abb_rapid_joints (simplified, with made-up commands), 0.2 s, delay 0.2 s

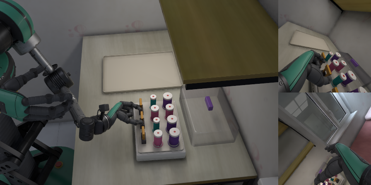R joints 53 41 1 139 52 -86 115, 466 -158 506, 51 84 -16, 84 -53 -10, 96, tips 15 -12 123, 21 106 124, 4 106 125, -13 107 122, -28 104 102. L joints 38 -1 -46 81 -52 -110 158, 579 122 107, 85 30 -43, 34 -94 1, 32, tips 15 -14 124, 16 -79 125, 6 -43 74, -10 -41 66, -21 -39 60. Torso joints 223. Base. Camera 790 -550 946, -21 67 -71, 96 27 -3
T_ROB_R: MoveAbsJ [52.7,41.2,1.2,139.0,52.1,-85.9,114.5], v10, fine, tool0;
T_ROB_R: g_MoveTo 96.0;
T_ROB_R: Set_thumb [14.9,-12.0,123.1];
T_ROB_R: Set_index [21.1,105.6,124.2];
T_ROB_R: Set_middle [3.9,106.3,125.3];
T_ROB_R: Set_ring [-12.6,106.7,121.6];
T_ROB_R: Set_little [-28.1,104.4,102.2];
T_ROB_L: MoveAbsJ [37.7,-1.3,-45.9,81.4,-52.4,-109.8,157.9], v10, fine, tool0;
T_ROB_L: g_MoveTo 32.5;
T_ROB_L: Set_thumb [15.1,-13.8,124.2];
T_ROB_L: Set_index [15.5,-79.2,125.4];
T_ROB_L: Set_middle [6.3,-43.4,74.2];
T_ROB_L: Set_ring [-9.7,-40.7,65.7];
T_ROB_L: Set_little [-20.9,-39.5,59.7];
Set_torso [223.0];
Set_base [0.0,0.0,0.0];

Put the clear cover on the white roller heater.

T_ROB_L: MoveAbsJ [38.8,-1.0,-45.6,83.8,-52.7,-111.2,154.4], v100, fine, tool0;
T_ROB_L: g_MoveTo 32.7;
T_ROB_L: Set_index [15.5,-78.9,125.4];
T_ROB_L: Set_middle [6.3,-43.4,74.3];
T_ROB_L: Set_ring [-9.8,-40.8,65.2];
T_ROB_L: Set_little [-20.7,-39.5,60.0];
